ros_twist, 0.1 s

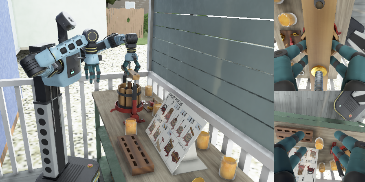R 389 -333 389, 0 0 -100, -62 79 0, 57, tips 19 -37 131, 19 37 132, -19 36 131, -19 -36 131. L 511 36 337, 1 3 -100, -87 -50 -2, 37, tips 19 26 130, 19 -27 131, -19 -27 131, -19 26 130. Base. Camera 849 -1420 742, -19 92 -34, 98 21 2

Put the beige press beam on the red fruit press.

right_twist: {linear: {x: 0.000, y: 0.000, z: 0.000}, angular: {x: 0.00, y: 0.00, z: 0.00}}
right_gripper: {position: 0.057}
right_thumb: {thumb_x: 0.000, thumb_y: 0.000, thumb_z: 0.000}
right_index: {index_x: 0.000, index_y: 0.000, index_z: 0.000}
right_middle: {middle_x: 0.000, middle_y: 0.000, middle_z: 0.000}
right_ring: {ring_x: 0.000, ring_y: 0.000, ring_z: 0.000}
left_twist: {linear: {x: 0.000, y: 0.002, z: -0.043}, angular: {x: 0.00, y: 0.00, z: 0.00}}
left_gripper: {position: 0.022}
left_thumb: {thumb_x: 0.000, thumb_y: 0.000, thumb_z: 0.000}
left_index: {index_x: 0.000, index_y: 0.000, index_z: 0.000}
left_middle: {middle_x: 0.000, middle_y: 0.000, middle_z: 0.000}
left_ring: {ring_x: 0.000, ring_y: 0.000, ring_z: 0.000}
cmd_vel: {linear: {x: 0.000, y: 0.000}, angular: {z: 0.00}}
